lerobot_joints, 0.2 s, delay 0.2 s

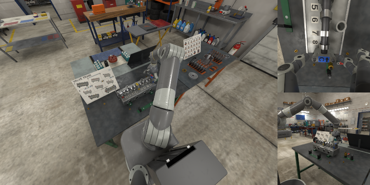R joints 43 56 18 76 -36 60 -42, 627 -349 179, 0 -1 -100, 99 10 0, 92, tips 0 -59 176, 30 106 171, 0 57 178, -30 105 171. Torso joints 900. Base. Head -26 55. Camera 5 124 959, 52 -25 -82, -44 -90 0
{"j1.pos": 42.8, "j2.pos": 56.0, "j3.pos": 18.3, "j4.pos": 75.6, "j5.pos": -35.8, "j6.pos": 60.0, "j7.pos": -41.7, "grip.pos": 60, "thumb_x.pos": 0.0, "thumb_y.pos": -58.6, "thumb_z.pos": 176.0, "index_x.pos": 30.3, "index_y.pos": 106.0, "index_z.pos": 171.0, "middle_x.pos": 0.0, "middle_y.pos": 56.6, "middle_z.pos": 178.1, "ring_x.pos": -30.3, "ring_y.pos": 105.2, "ring_z.pos": 170.7, "t1.pos": 900.2, "forward.pos": 0.0, "left.pos": 0.0, "turn_left.pos": 0.0, "pan.pos": -26.3, "tilt.pos": 54.8}

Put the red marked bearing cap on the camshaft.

{"j1.pos": 42.8, "j2.pos": 54.5, "j3.pos": 18.4, "j4.pos": 75.7, "j5.pos": -35.8, "j6.pos": 61.5, "j7.pos": -42.5, "grip.pos": 64, "thumb_x.pos": 0.0, "thumb_y.pos": -61.9, "thumb_z.pos": 176.0, "index_x.pos": 30.3, "index_y.pos": 123.7, "index_z.pos": 157.1, "middle_x.pos": 0.0, "middle_y.pos": 60.1, "middle_z.pos": 178.1, "ring_x.pos": -30.3, "ring_y.pos": 123.8, "ring_z.pos": 157.4, "t1.pos": 900.3, "forward.pos": -0.1, "left.pos": 0.0, "turn_left.pos": 0.0, "pan.pos": -26.2, "tilt.pos": 54.9}
